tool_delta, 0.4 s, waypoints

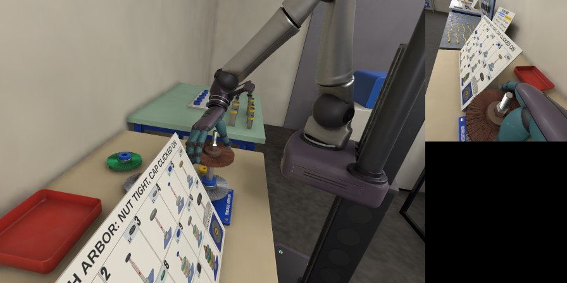R 41 306 583, 26 92 -28, -70 -1 -71, 96, tips 14 -13 121, 21 118 117, 4 118 119, -13 114 117, -29 109 99. Base. Camera 478, 5 41 91, 99 -11 0

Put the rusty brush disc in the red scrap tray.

R531501423500500500500t500524504i498484506m501490502r501497501l500500500 B500500500
